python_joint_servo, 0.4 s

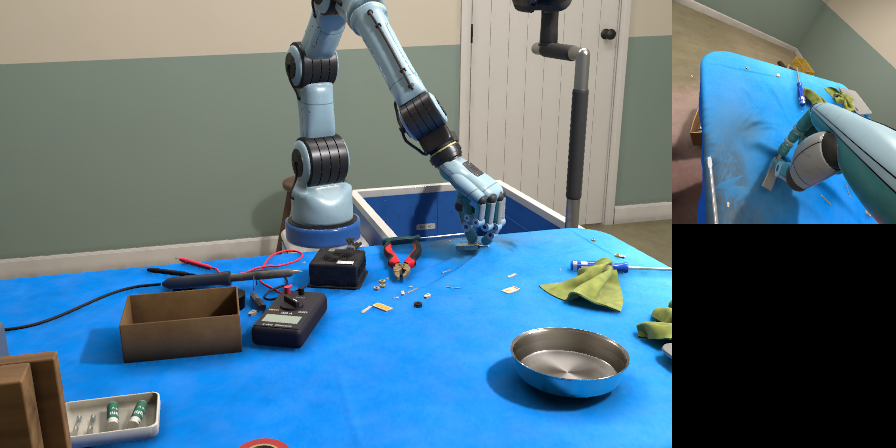R joints -104 -8 42 96 44 27 -68, 30 547 32, 3 -3 -100, -73 68 -4, 0, tips 19 45 145, 19 70 146, 7 52 89, -12 48 79, -25 47 71. Camera 563 1871 497, -18 -94 -29, -98 19 -3
arm.servo_j([-1.822, -0.132, 0.728, 1.669, 0.759, 0.463, -1.183])
arm.gripper.move(0.000)
arm.move_thumb(0.019, 0.045, 0.145)
arm.move_index(0.019, 0.070, 0.146)
arm.move_middle(0.007, 0.052, 0.089)
arm.move_ring(-0.012, 0.048, 0.079)
arm.move_little(-0.025, 0.047, 0.071)

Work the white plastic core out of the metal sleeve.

arm.servo_j([-1.818, -0.120, 0.753, 1.673, 0.768, 0.440, -1.204])
arm.gripper.move(0.063)
arm.move_thumb(0.018, 0.001, 0.148)
arm.move_index(0.012, 0.114, 0.148)
arm.move_ring(-0.012, 0.048, 0.078)
